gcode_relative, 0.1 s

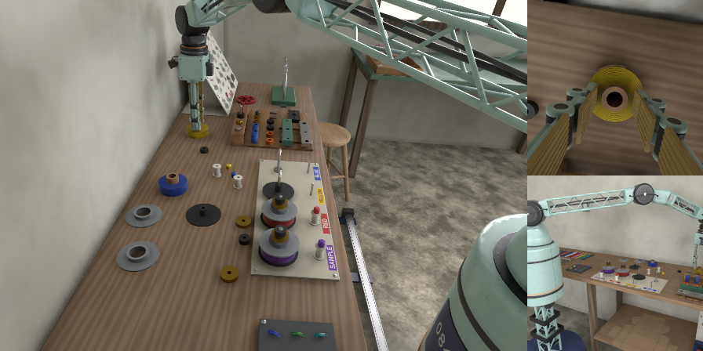R 684 -874 56, 0 0 -100, 0 -100 0, 49. Base. Camera 435 312 610, 0 -84 -55, -100 -4 6

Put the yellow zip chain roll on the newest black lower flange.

G4 P0
